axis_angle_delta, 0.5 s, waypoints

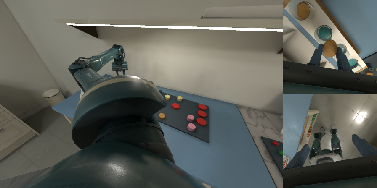R 327 -131 403, 0 0 -100, 0 -100 0, 110. L 63 778 203, -2 10 -99, 100 0 -2, 34. Base. Head 75 39. Camera 51 83 570, 20 76 -62, 97 -25 0

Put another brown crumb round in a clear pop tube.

right position: 0.0 0.0 0.0
left position: -2.1 2.5 -0.2; rotation: 0.08 0.13 0.99 4.3; gripper: 3.3
base: 0.0 0.0 0.0
head: -0.2 0.0
